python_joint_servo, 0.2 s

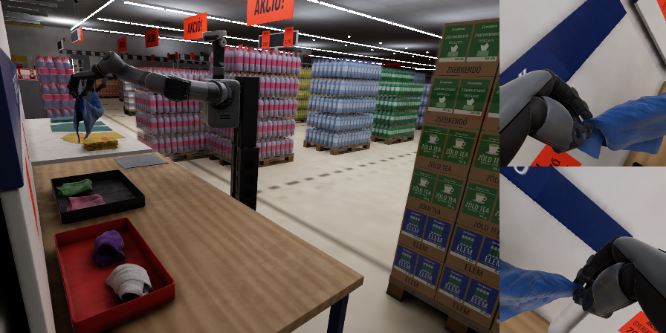R joints 44 71 -20 99 75 -49 8, 703 -299 431, 43 19 -88, 81 36 47, 0, tips 18 43 122, 24 57 124, 6 56 124, -13 52 121. L joints 78 63 -60 104 55 -57 51, 702 111 430, 32 -9 -94, -90 26 -34, 0, tips 17 -42 121, 25 -59 124, 6 -57 124, -13 -54 121. Torso joints 703. Base. Camera 411 1609 537, -32 -90 -29, -95 32 4
right.servo_j([0.771, 1.234, -0.347, 1.731, 1.318, -0.858, 0.136])
right.gripper.move(0.000)
right.move_thumb(0.018, 0.043, 0.122)
right.move_index(0.024, 0.057, 0.124)
right.move_middle(0.006, 0.056, 0.124)
right.move_ring(-0.013, 0.052, 0.121)
left.servo_j([1.354, 1.107, -1.047, 1.815, 0.959, -0.996, 0.893])
left.gripper.move(0.000)
left.move_thumb(0.017, -0.042, 0.121)
left.move_index(0.025, -0.059, 0.124)
left.move_middle(0.006, -0.057, 0.124)
left.move_ring(-0.013, -0.054, 0.121)
torso.move(0.703)
base.move(0.000, 0.000, 0.000)

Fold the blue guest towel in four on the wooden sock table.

right.servo_j([0.770, 1.235, -0.346, 1.734, 1.317, -0.859, 0.138])
right.move_thumb(0.019, 0.052, 0.118)
right.move_index(0.023, 0.049, 0.121)
right.move_middle(0.006, 0.054, 0.123)
right.move_ring(-0.013, 0.053, 0.121)
left.servo_j([1.353, 1.109, -1.046, 1.818, 0.960, -0.996, 0.894])
left.move_thumb(0.019, -0.050, 0.118)
left.move_index(0.024, -0.052, 0.122)
left.move_middle(0.006, -0.055, 0.123)
base.move(-0.001, 0.000, 0.003)
